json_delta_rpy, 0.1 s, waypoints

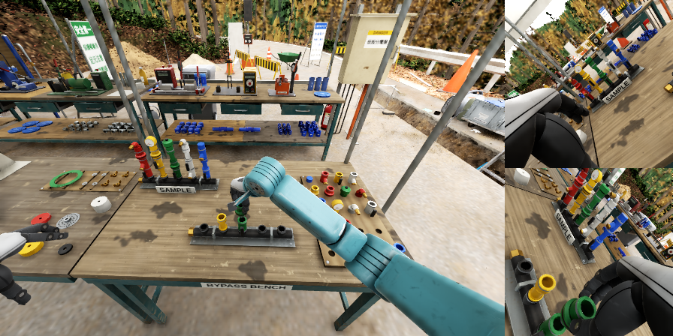R 530 -32 160, 0 0 -100, 94 35 0, 25, tips 15 27 124, 24 68 125, 6 67 125. L 373 389 229, 26 -2 -97, -96 10 -26, 96, tips 15 12 123, 21 -106 124, 4 -106 125. Base. Head -8 38. Camera 134 -12 620, 78 -11 -61, -14 -99 0

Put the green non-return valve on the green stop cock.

{"right": {"position": {"x": 1.8, "y": -0.6, "z": -19.5}, "grip": 0.11, "thumb": {"thumb_x": 1.0, "thumb_y": 13.0, "thumb_z": -4.1}, "index": {"index_x": -1.0, "index_y": -6.3, "index_z": -1.7}, "middle": {"middle_x": -0.1, "middle_y": -6.5, "middle_z": -2.4}}, "left": {"position": {"x": -0.9, "y": 0.1, "z": 0.4}}, "base": {"forward": -0.1, "left": 0.5, "turn_left": 0.0}, "head": {"pan": 0.8, "tilt": -0.1}}
